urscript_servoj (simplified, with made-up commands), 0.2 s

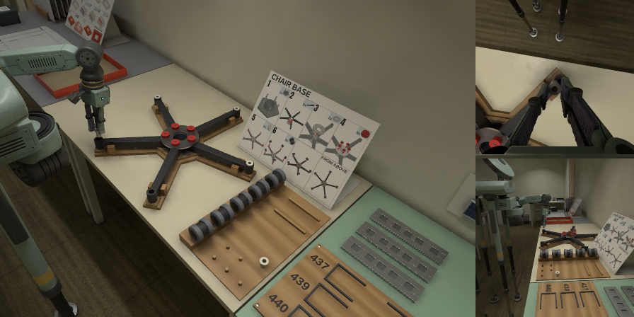R joints -104 105 66 135 57 101 135, 453 153 113, -13 -3 -99, -15 99 -1, 22. Torso joints 532. Base. Camera 94 -827 828, 55 51 -66, 71 -70 6
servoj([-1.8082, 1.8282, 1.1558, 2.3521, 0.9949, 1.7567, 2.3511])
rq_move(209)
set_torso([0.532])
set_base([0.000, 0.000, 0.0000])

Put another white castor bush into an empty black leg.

servoj([-1.8228, 1.8211, 1.1617, 2.3428, 1.0120, 1.7712, 2.3741])
rq_move(213)
set_base([0.000, 0.000, 0.0002])
